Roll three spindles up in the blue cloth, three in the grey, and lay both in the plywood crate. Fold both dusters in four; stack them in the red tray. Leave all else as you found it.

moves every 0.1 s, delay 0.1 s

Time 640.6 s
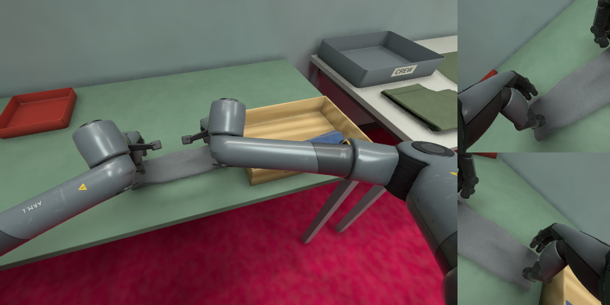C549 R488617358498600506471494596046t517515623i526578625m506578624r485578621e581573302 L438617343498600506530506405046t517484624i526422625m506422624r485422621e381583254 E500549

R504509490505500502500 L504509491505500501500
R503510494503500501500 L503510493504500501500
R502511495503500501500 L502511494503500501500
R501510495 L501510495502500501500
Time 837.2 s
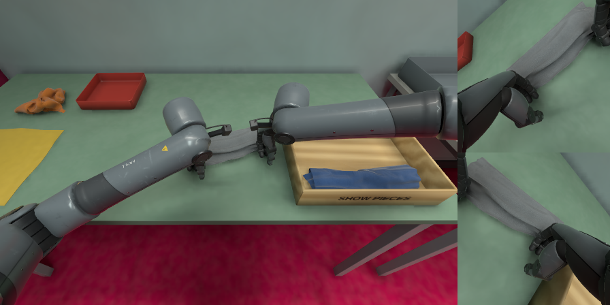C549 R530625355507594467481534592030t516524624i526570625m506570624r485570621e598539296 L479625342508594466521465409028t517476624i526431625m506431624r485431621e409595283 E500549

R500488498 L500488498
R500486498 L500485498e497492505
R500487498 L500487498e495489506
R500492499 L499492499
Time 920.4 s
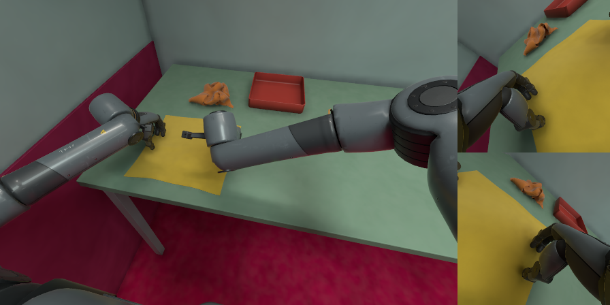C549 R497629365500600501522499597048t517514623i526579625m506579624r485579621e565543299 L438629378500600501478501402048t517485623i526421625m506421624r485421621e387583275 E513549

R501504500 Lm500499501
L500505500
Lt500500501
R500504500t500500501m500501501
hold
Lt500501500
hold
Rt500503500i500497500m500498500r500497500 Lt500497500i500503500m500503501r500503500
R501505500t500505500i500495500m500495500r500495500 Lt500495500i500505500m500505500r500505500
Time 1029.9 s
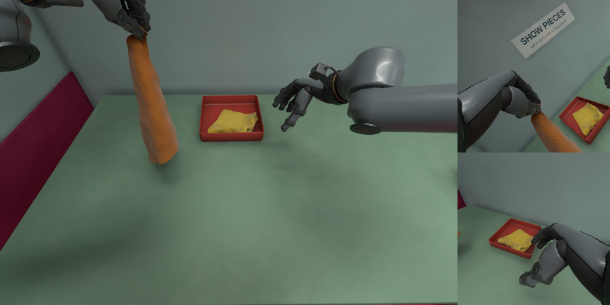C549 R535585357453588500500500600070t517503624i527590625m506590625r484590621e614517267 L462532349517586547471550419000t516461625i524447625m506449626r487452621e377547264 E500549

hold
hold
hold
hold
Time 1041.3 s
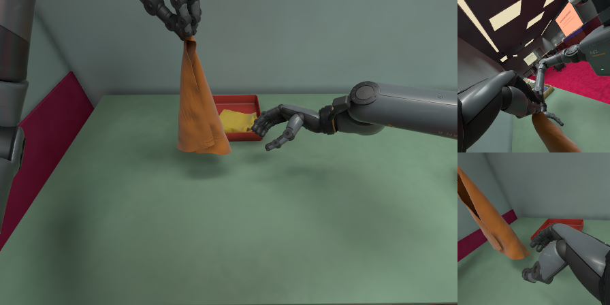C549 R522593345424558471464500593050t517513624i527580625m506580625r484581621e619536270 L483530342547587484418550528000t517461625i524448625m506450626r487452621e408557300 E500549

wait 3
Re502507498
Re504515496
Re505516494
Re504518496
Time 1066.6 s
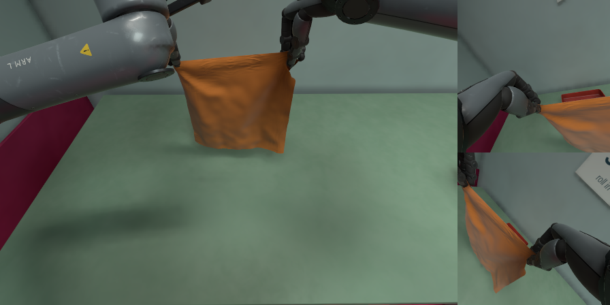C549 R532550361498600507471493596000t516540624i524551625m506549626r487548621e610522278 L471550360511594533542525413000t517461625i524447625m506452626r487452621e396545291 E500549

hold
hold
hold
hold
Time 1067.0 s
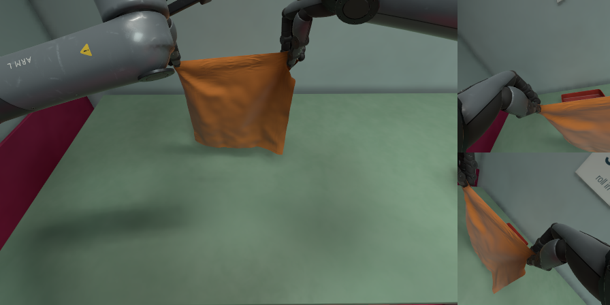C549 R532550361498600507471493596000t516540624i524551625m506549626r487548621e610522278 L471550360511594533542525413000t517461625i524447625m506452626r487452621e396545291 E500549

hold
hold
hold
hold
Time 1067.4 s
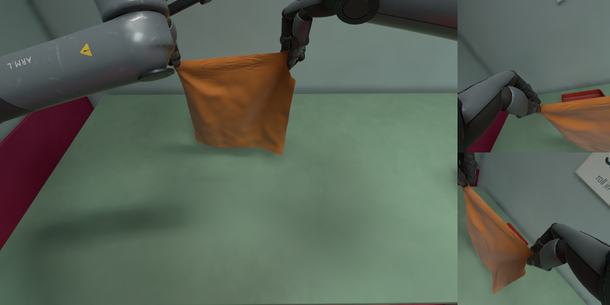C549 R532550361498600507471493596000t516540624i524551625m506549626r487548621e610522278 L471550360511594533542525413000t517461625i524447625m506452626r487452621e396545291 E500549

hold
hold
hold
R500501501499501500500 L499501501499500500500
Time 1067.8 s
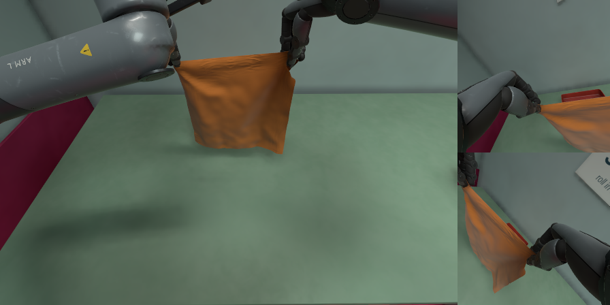C549 R532550361498600507471493596000t516540624i524551625m506549626r487548621e610522278 L471550360511594533542525413000t517461625i524447625m506452626r487452621e396545291 E500549

R500503504498501500500 L499502504498501500500
R499505507497501499500 L500504508496502499500
R499508510496501498500 L500506511494502498500
R499511512495502498500 L500509512493503499500
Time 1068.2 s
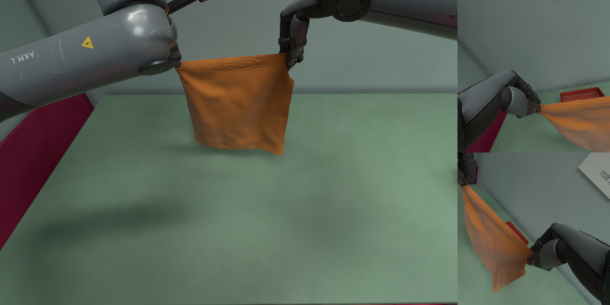C549 R532552363499600504473496596000t516540624i524551625m506549626r487548621e609522280 L471552362513595528541521411000t517461625i524447625m506452626r487452621e396545292 E500549

R498513512495502498500 L500510512492504499500
R499514510494502498500 L500511510492504498500
R499514506494502498500 L500513506492503498500
R499514500495502498500 L500513501492503498500
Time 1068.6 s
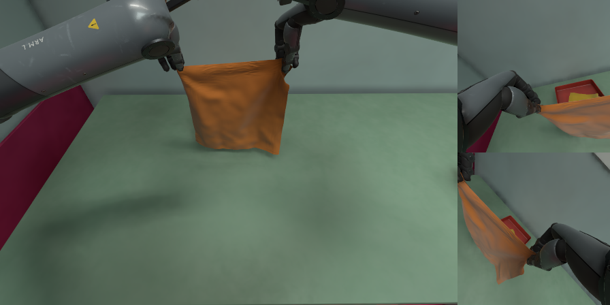C549 R532558367502600495476506597000t516540624i524551625m506549626r487548621e605523286 L471557367516597516536509407000t517461625i524447625m506451626r487452621e398547293 E500549

R500513495495502497500 L500513496491504498500
R500511490495502497500e497497502 L500510491491504499500
R500509487494501498500 L500508487492503499500
R500507485494501498500 L500506484492503499500
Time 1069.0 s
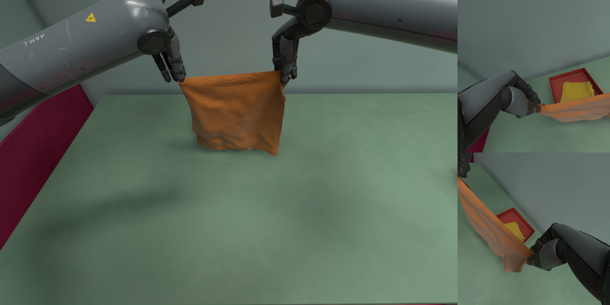C549 R532564364506599487479514597000t516540624i524551625m506549626r487548621e603524288 L471562364519598502531496405000t517461625i524447625m506451626r487452621e398549293 E500549

R500506483495502498500 L500506483492504499500
R499505482495502498500 L500505484492504499500
R500504482495501498500 L500505483492503499500e496498497
R500505483495501498500 L500506483492503500500e496497497
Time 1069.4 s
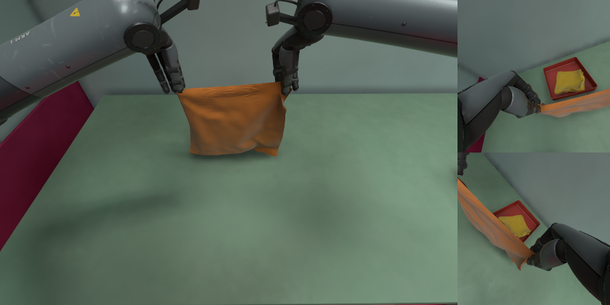C549 R532566357508597479482523596000t516540624i524551625m506549626r487548621e604523287 L471565356520597489526484405000t517461625i524447625m506452626r487452621e396549292 E500549

R500506483495501498500 L500506484493503500500
R500508484495501498500 L500508485493503500500
R500510485495501499500 L500510485494503500500
R500512486496501499500 L500511486495503500500
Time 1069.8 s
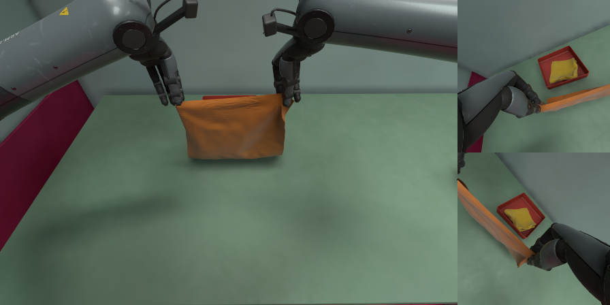C549 R532570349511595471484530594000t516540624i524551625m506549626r487548621e604523286 L471568349520596478522474406000t517461625i524447625m506452625r487452621e394549290 E500549

R500512486497501499500 L501512487495502500500
R500512486497501499500 L501512487495502500500
R501513487496501499500 L500512487495502500500
R501513487497501499500 L499513487496502500500
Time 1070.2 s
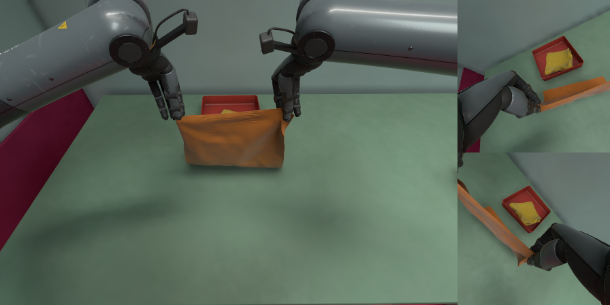C549 R532575343511594467486535593000t516540624i524551625m506549626r487548621e606524285 L472574343519594471519467407000t517461625i524447625m506452625r487452621e393551289 E500549

R500513487498501499500 L500513487496501499500
R500513487 L500513487
R500513487499500500500e504500495 L500513487499501500500
R500514487 L500514487
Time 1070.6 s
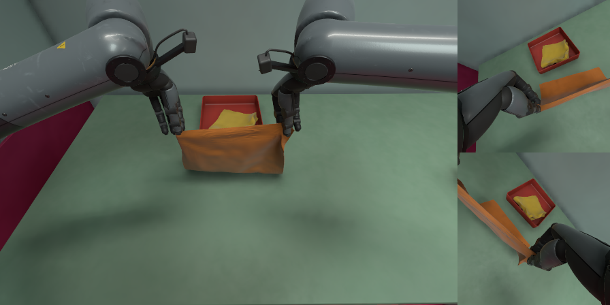C549 R532581337512593464487537592000t516540624i524551625m506549626r487548621e607526284 L472579337520592466517463409000t517460625i524447625m506452626r487452621e391553286 E500549

R500514487 L500514487
R500514487 L500514487
R500513487 L500513487
R500514487 L500514488
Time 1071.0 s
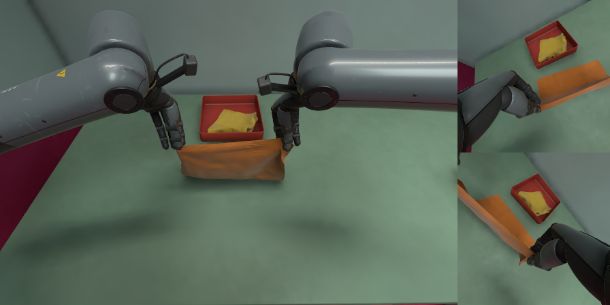C549 R532587332512592464487538592000t516540624i524551625m506549626r487548621e609526282 L472586331519592466517463409000t517460625i524447625m506452626r487452621e388555283 E500549

R500515488 L500514488
R501514488 L500515488
R501514489 L500515488
R500513489 L500513489
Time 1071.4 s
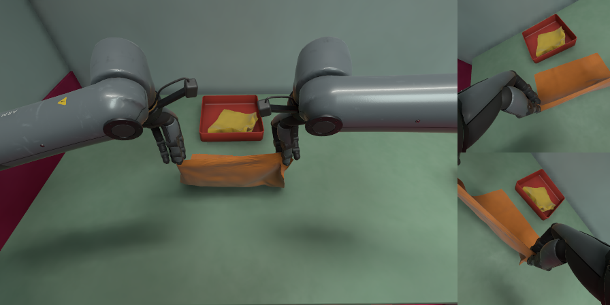C549 R532593326512592464487538592000t516540624i524551625m506549626r487548621e611528280 L472592326519592466517463409000t517460625i524447625m506452626r487452621e386557279 E500549

R500511491 L500511491
R500508494 L500508494
R500505496 L500505497
R500502498
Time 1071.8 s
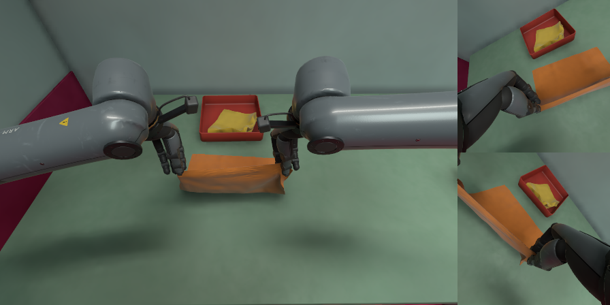C549 R532598323512592464487538592000t516540624i524551625m506549626r487548621e612530280 L472596323519592466517463409000t517460625i524447625m506452626r487452621e384559277 E500549

L500500499
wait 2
L500500500
hold
R500501501 L500501502500499500500
R501502503 L500501504500498500500
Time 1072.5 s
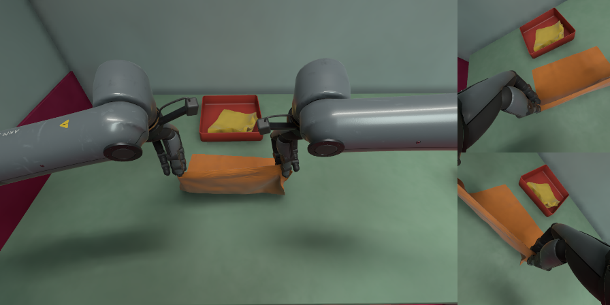C549 R532598323512592464487538592000t516540624i524551625m506549626r487548621e612530279 L472597322519592466517462409000t517460625i524447625m506452626r487452621e384559277 E500549

R501503505500500499500 L501502507501497501500
R501504507 L502504510501495501500
R501506509500501499500 L502505513501493500500
R502507510500501498500 L502506514502493500500
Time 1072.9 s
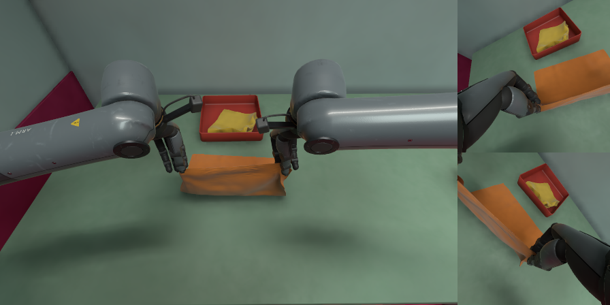C549 R533599326513592464487538592000t516540624i524551625m506549626r487548621e612531281 L472598326520592468523463410000t517460625i524447625m506452625r487452621e386560279 E500549

R502507510 L502506515502493501500
R502507511501501499500 L502506514501492501500
R502507511502501499500e496501505 L503507514501491500500
R502507511e495500505 L503508514502491501500
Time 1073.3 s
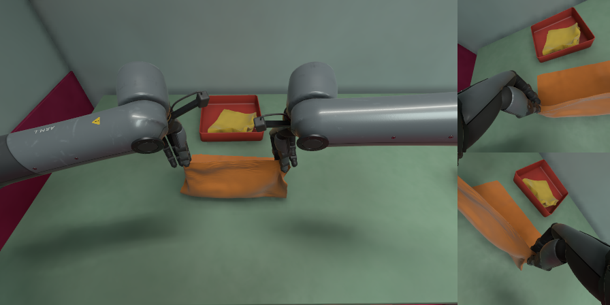C549 R534603330514592464490538592000t516540624i524551625m506549626r487548621e610533283 L473601333523593472533465412000t517460625i524447625m506452625r487452621e389562282 E500549

R501508511501500499500 L502508514502491501500
R502508512501500498500 L502508514502491500500
R502508511501501498500 L502508514502491501500
R502508511501501499500 L503508513501491501500e508502508
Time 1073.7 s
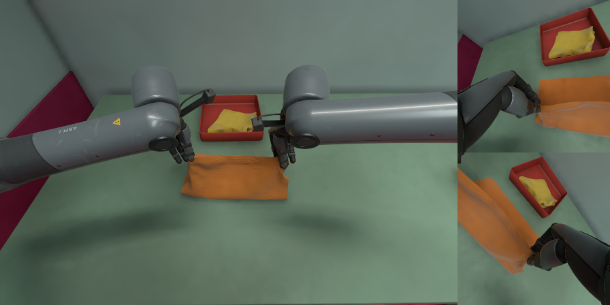C549 R534606336516592465491536593000t516540624i524551625m506549626r487548621e608533286 L474604339526594478545468417000t517460625i524447625m506452625r487452621e392565286 E500549

R502509511502500499500 L503508513501490501500
R502508512502500499500 L503508513501490501500
R502508511501501499500 L502509513502490500500
R502509511501501499500 L502509512502490501500
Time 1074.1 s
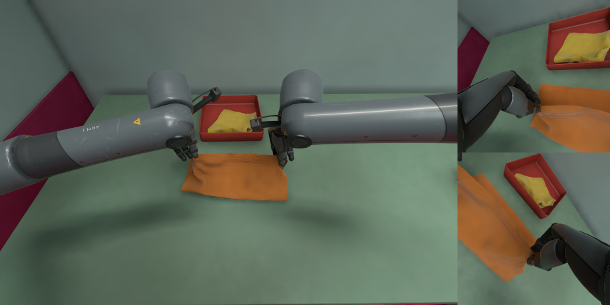C549 R535610341517593467492535593000t516540624i524551625m506549626r487548621e607536288 L476608345527595483558470424000t517460625i524447625m506452625r487452621e397567290 E500549

R501509510501500498500 L502509511501490501500
R502509509502500498500 L502509511501490501500
R502509509 L502510510501490501500
R502509509502501499500 L503510509502490501500
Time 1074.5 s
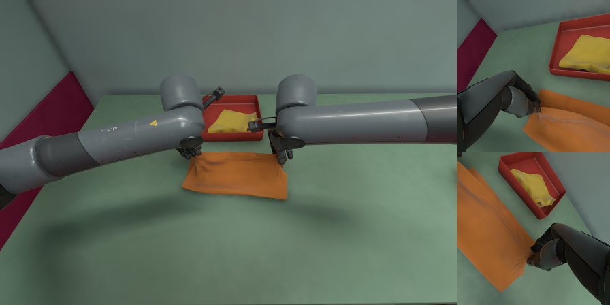C549 R536614345520593468493533594000t516540624i524551625m506549626r487548621e605538291 L477612351528595489569472433000t517460625i524447625m506452625r487452621e401569292 E500549

R502509509 L503510509502490502500
R501510508501500498500 L502509510501490502500
R501509507501500498500 L502509509501491501500
R501507506501501499500 L502508507501493501500
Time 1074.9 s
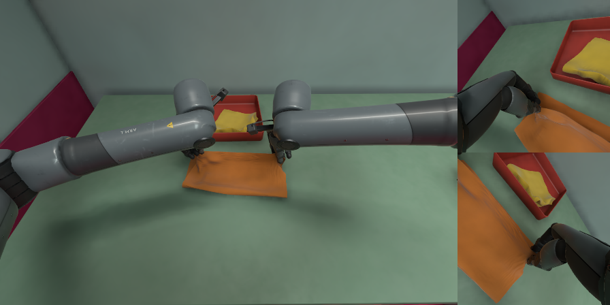C549 R537618349522593470495532595000t516540624i524551625m506549626r487548621e603540293 L477616355527596495579475444000t517460625i524447625m506452625r487452621e406572295 E500549

R501504505 L501505505501495501500
R501503503501500499500 L501502503501497500500
L500501501500498500500
L500501500500499500500
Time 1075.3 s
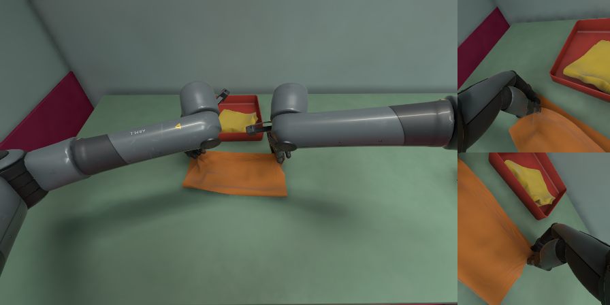C549 R537620351522593471496531595000t516540624i524551625m506549626r487548621e602542294 L478619357527596498583476449000t517461625i524447625m506453625r487452621e409573296 E500549

L500500500
hold
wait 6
R500503501500501501500 L500502501
R501506503501502502500 L500504502500499500500
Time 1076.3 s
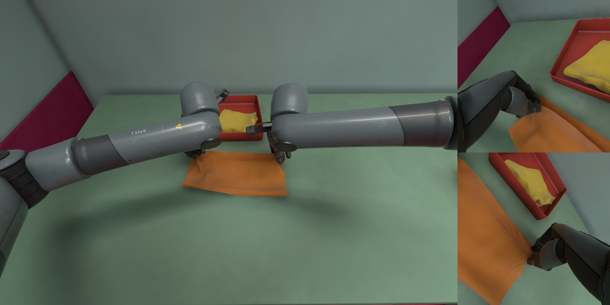C549 R537620351522593471496531595000t516540624i524551625m506549626r487548621e602542294 L478619357527596498583476450000t517460625i524447625m506453624r487452621e409574297 E500549

R501508504502502502500 L500505503
R501508504502502502500 L500505503500499500500
R501508504501502501500 L500505503500498500500
R501507504501502501500 L500504502
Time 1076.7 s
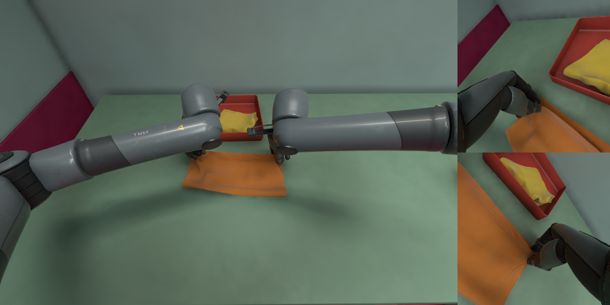C549 R538624353519594472498529596000t516540624i524551625m506549626r487548621e602544294 L478621358527596498584476451000t517460625i524447625m506453624r487452621e410574297 E500549

R500504502 L500502501
hold
R500500500
hold
Rt503521492i499486494m500493496 Lm500504497
R500500501t502513495i499492497m500499498r500504500 Lt501487495i500505498m500497499r499494501
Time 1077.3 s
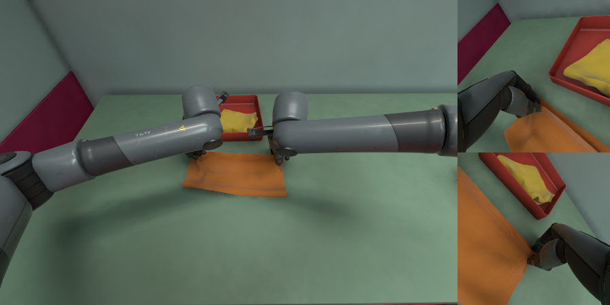C549 R538625354518595473499528596000t516540624i524551625m506549626r487548621e602545294 L478622359527596499584476452000t517460625i524447625m506453624r487452621e410575297 E500549

Rt501499498i500505499m500509499r499514501 Lt500504499i501491500m500489500r499487501
R500499502t501488499i501512500m500510498r499516500 L500500500t499517499i502479501m500478501r498478500
Rt501486500i502516501m500516500r499510499 Lt500520499i502483499m500481500r499484500
R499500502i501511499r499507499 Lt500515500i501489499m500485500r499492499
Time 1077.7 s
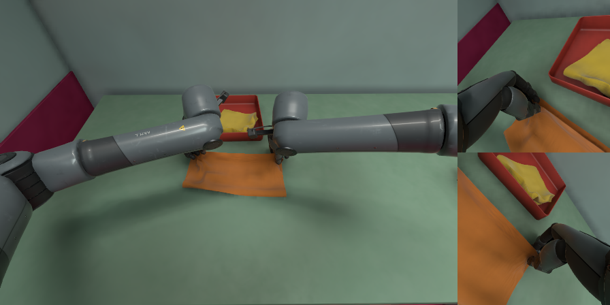C549 R538625354518595473499528596002t517538623i524556625m506556624r486559622e602545294 L478622359527596499584476452008t517464624i525438625m506442624r486439622e410575297 E500549

Rt500495500i500504499m500506500 Li500498499m500494500r500495499
R500500501t500499500m500501500 Lt500502500
R501500502
hold
